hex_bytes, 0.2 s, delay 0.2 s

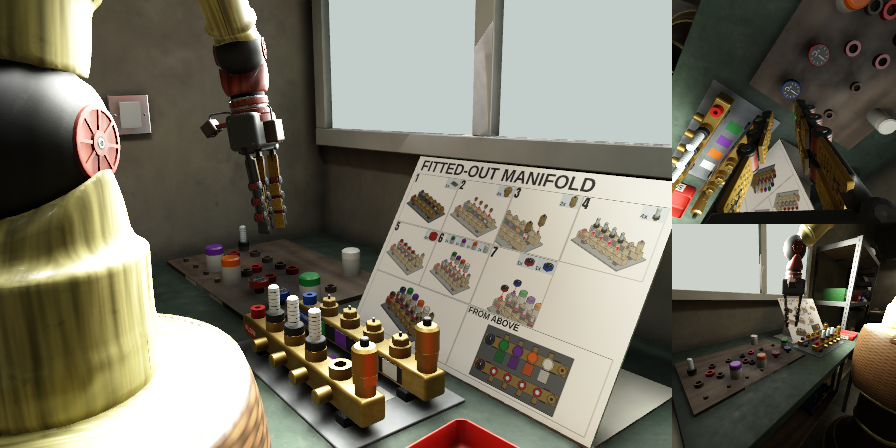R -121 197 907, 11 99 -5, 29 1 96, 27. Base. Camera 1215, -1 22 97, 100 3 0

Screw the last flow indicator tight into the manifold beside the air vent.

881AD28207557C238ACB6800800800
